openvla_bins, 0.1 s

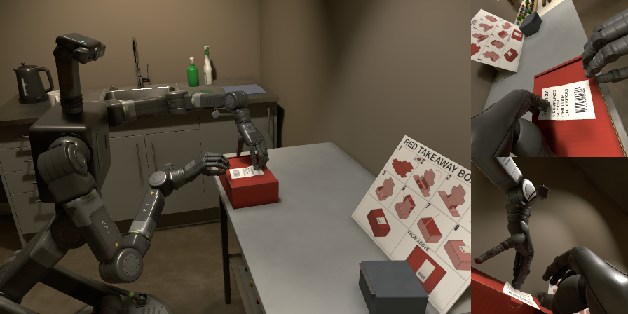R -38 36 1319, 93 21 30, 32 -86 -39, 18, tips 15 30 125, 21 63 125, 4 64 126, -13 63 121, -28 66 109. L 46 11 1407, -2 88 48, -57 -40 71, 96, tips 15 12 123, 21 -102 125, 5 -103 126, -13 -106 121, -28 -104 102. Base. Camera 1530, -3 -92 -40

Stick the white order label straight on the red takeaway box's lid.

131 128 126 126 123 131 47 128 128 128 128 128 128 128 128 128 128 128 128 128 128 128 128 128 128 128 128 128 254 128 128 128 128 128 128 128 127 128 128 128 128 128 128 128 128 128 128
